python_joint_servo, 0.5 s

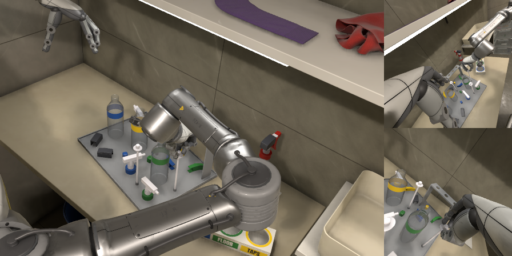R joints 91 41 -79 102 -126 68 -104, 626 24 183, 10 4 -99, 96 25 11, 12, tips 16 35 134, 26 63 136, 7 63 135, -11 44 71. L joints 70 102 -25 134 117 -75 41, 444 287 446, -10 -12 -99, -92 40 5, 104, tips 9 10 133, 25 -112 135, 6 -113 135, -11 -113 131. Torso joints 716. Base. Camera 29 -606 976, 55 55 -63, 76 -65 10
right.servo_j([1.583, 0.710, -1.386, 1.781, -2.196, 1.179, -1.818])
right.gripper.move(0.012)
right.move_thumb(0.016, 0.035, 0.134)
right.move_index(0.026, 0.063, 0.136)
right.move_middle(0.007, 0.063, 0.135)
right.move_ring(-0.011, 0.044, 0.071)
left.servo_j([1.218, 1.776, -0.444, 2.338, 2.038, -1.308, 0.716])
left.gripper.move(0.104)
left.move_thumb(0.009, 0.010, 0.133)
left.move_index(0.025, -0.112, 0.135)
left.move_middle(0.006, -0.113, 0.135)
left.move_ring(-0.011, -0.113, 0.131)
torso.move(0.716)
base.move(0.000, 0.000, 0.000)

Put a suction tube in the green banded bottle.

right.gripper.move(0.000)
right.move_thumb(0.017, 0.041, 0.133)
right.move_index(0.026, 0.055, 0.135)
right.move_middle(0.007, 0.057, 0.134)
right.move_ring(-0.011, 0.044, 0.070)
